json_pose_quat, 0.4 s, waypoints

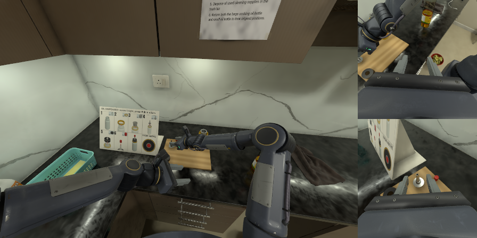R 612 6 90, 57 63 -53, 74 -67 0, 48. L 316 -31 210, 29 -76 -58, -93 -37 2, 52. Base. Camera 60 -3 679, 80 -3 -59, -4 -100 0
{"right": {"position": [0.612, 0.006, 0.090], "rotation": [0.196, -0.801, -0.353, -0.442], "gripper": 0.048}, "left": {"position": [0.316, -0.031, 0.210], "rotation": [0.265, 0.737, -0.496, 0.375], "gripper": 0.052}, "base": [0.000, 0.000, 0.000]}

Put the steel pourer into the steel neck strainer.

{"right": {"position": [0.613, 0.008, 0.087], "rotation": [0.198, -0.800, -0.354, -0.443]}}
